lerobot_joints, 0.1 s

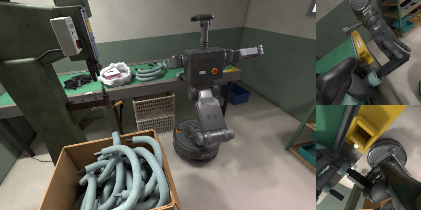R joints 90 83 -116 118 131 -46 92, 320 -204 783, -5 100 -6, -6 -7 -100, 23, tips 14 30 124, 21 68 126, 4 68 125, -13 62 122, -28 63 109. L joints 77 -1 -81 75 85 -59 -18, 425 -194 771, -12 0 -99, -1 100 0, 34, tips 12 -19 124, 20 -69 126, 4 -68 126, -12 -68 122, -28 -64 109. Torso joints 197. Base. Camera -1124 541 1494, 82 -10 -57, -16 -98 -7
{"right_j1.pos": 90.5, "right_j2.pos": 82.8, "right_j3.pos": -116.2, "right_j4.pos": 118.5, "right_j5.pos": 131.1, "right_j6.pos": -45.8, "right_j7.pos": 91.6, "right_grip.pos": 24, "right_thumb_x.pos": 14.2, "right_thumb_y.pos": 29.6, "right_thumb_z.pos": 124.2, "right_index_x.pos": 20.7, "right_index_y.pos": 68.1, "right_index_z.pos": 125.6, "right_middle_x.pos": 4.2, "right_middle_y.pos": 67.6, "right_middle_z.pos": 125.3, "right_ring_x.pos": -12.5, "right_ring_y.pos": 61.9, "right_ring_z.pos": 121.8, "right_little_x.pos": -27.8, "right_little_y.pos": 63.0, "right_little_z.pos": 108.9, "left_j1.pos": 77.4, "left_j2.pos": -1.0, "left_j3.pos": -81.3, "left_j4.pos": 75.0, "left_j5.pos": 84.6, "left_j6.pos": -59.0, "left_j7.pos": -17.7, "left_grip.pos": 36, "left_thumb_x.pos": 11.5, "left_thumb_y.pos": -19.2, "left_thumb_z.pos": 124.5, "left_index_x.pos": 20.4, "left_index_y.pos": -68.9, "left_index_z.pos": 125.7, "left_middle_x.pos": 3.6, "left_middle_y.pos": -68.5, "left_middle_z.pos": 126.0, "left_ring_x.pos": -12.1, "left_ring_y.pos": -68.2, "left_ring_z.pos": 121.9, "left_little_x.pos": -27.8, "left_little_y.pos": -63.9, "left_little_z.pos": 109.5, "t1.pos": 197.1, "forward.pos": 0.0, "left.pos": 0.0, "turn_left.pos": 0.0}

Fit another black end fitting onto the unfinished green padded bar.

{"right_j1.pos": 90.5, "right_j2.pos": 82.8, "right_j3.pos": -116.2, "right_j4.pos": 118.4, "right_j5.pos": 131.1, "right_j6.pos": -45.7, "right_j7.pos": 91.6, "right_grip.pos": 26, "right_thumb_x.pos": 14.2, "right_thumb_y.pos": 28.1, "right_thumb_z.pos": 124.2, "right_index_x.pos": 20.7, "right_index_y.pos": 69.6, "right_index_z.pos": 125.6, "right_middle_x.pos": 4.2, "right_middle_y.pos": 69.2, "right_middle_z.pos": 125.3, "right_ring_x.pos": -12.5, "right_ring_y.pos": 64.5, "right_ring_z.pos": 121.8, "right_little_x.pos": -27.8, "right_little_y.pos": 65.5, "right_little_z.pos": 108.9, "left_j1.pos": 77.5, "left_j2.pos": -0.9, "left_j3.pos": -81.4, "left_j4.pos": 75.2, "left_j5.pos": 84.5, "left_j6.pos": -59.0, "left_j7.pos": -17.4, "left_grip.pos": 38, "left_thumb_x.pos": 11.7, "left_thumb_y.pos": -19.0, "left_thumb_z.pos": 124.4, "left_index_x.pos": 20.4, "left_index_y.pos": -70.5, "left_index_z.pos": 125.7, "left_middle_x.pos": 3.5, "left_middle_y.pos": -69.9, "left_middle_z.pos": 126.0, "left_ring_x.pos": -12.1, "left_ring_y.pos": -68.9, "left_ring_z.pos": 121.8, "left_little_x.pos": -27.8, "left_little_y.pos": -66.5, "left_little_z.pos": 109.5, "t1.pos": 197.2, "forward.pos": 0.0, "left.pos": 0.0, "turn_left.pos": 0.0}
